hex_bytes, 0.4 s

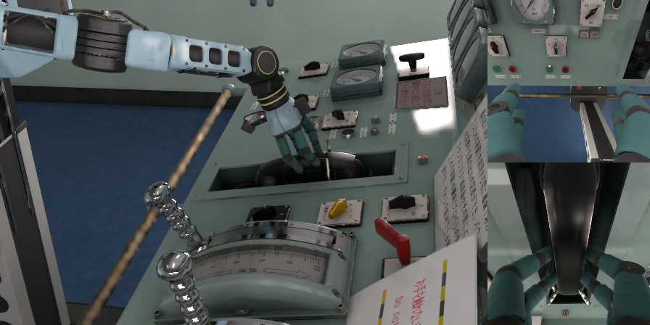R 92 661 1227, 43 90 -8, 21 -1 98, 31, tips 19 -22 130, 19 25 131, -19 22 130, -19 -21 130. L 30 406 1550, 0 100 0, -22 0 -98, 112, tips 19 66 131, 19 -66 131, -19 -66 131, -19 66 131. Camera 1590, -3 47 88, 100 6 0

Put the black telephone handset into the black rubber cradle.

7E38027A1800800800DB18008008008008008008008008008008008008157FF809800800800000800800800800800800800800800800800800
